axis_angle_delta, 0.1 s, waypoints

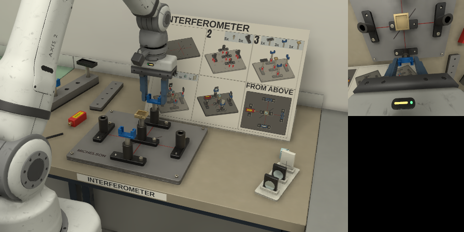R 554 -109 98, 0 0 -100, 7 100 0, 44. Base. Camera -489 -426 670, 84 21 -50, 25 -97 1

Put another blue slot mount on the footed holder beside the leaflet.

position: 0.0 0.0 0.0; rotation: 0.28 -0.22 -0.93 0.5; gripper: 5.1
base: 0.0 0.0 0.0
